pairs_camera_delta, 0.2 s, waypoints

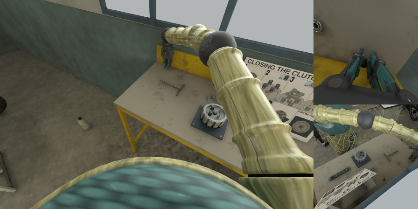R 83 -302 1027, 5 57 82, -86 -39 33, 17. Base. Camera 636, 0 -63 -77

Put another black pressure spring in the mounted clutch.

position x=-1 y=-8 z=-13 grip=-8 | base forward=+0 left=+0 turn_left=+0.0
